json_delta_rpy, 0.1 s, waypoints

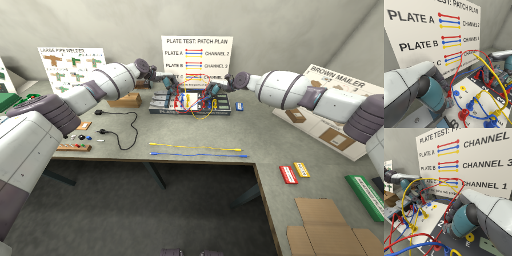R 880 -52 848, -19 63 -75, 97 25 -3, 0, tips 21 45 153, 25 70 154, 9 56 79. L 937 132 849, -25 -54 -81, -92 40 1, 7, tips 20 -39 153, 24 -77 155, 9 -55 91. Base. Camera 222 3 1353, 63 3 -78, 4 -100 0

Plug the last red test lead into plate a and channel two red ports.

{"right": {"position": {"x": 0.0, "y": -0.2, "z": -0.1}, "rotation": {"roll": 0.0, "pitch": 0.0, "yaw": 0.1}, "thumb": {"thumb_x": 3.1, "thumb_y": 23.4, "thumb_z": -8.8}, "index": {"index_x": 3.9, "index_y": -21.9, "index_z": -9.1}, "middle": {"middle_x": 0.0, "middle_y": 0.2, "middle_z": 0.1}}, "left": {"position": {"x": -0.1, "y": 0.1, "z": -1.1}, "rotation": {"roll": 0.0, "pitch": 0.4, "yaw": 0.1}, "thumb": {"thumb_x": 2.0, "thumb_y": 1.0, "thumb_z": 0.0}, "index": {"index_x": -0.1, "index_y": -0.4, "index_z": 0.1}, "middle": {"middle_x": 0.0, "middle_y": 0.6, "middle_z": 1.6}}, "base": {"forward": 0.3, "left": -0.1, "turn_left": 0.0}}
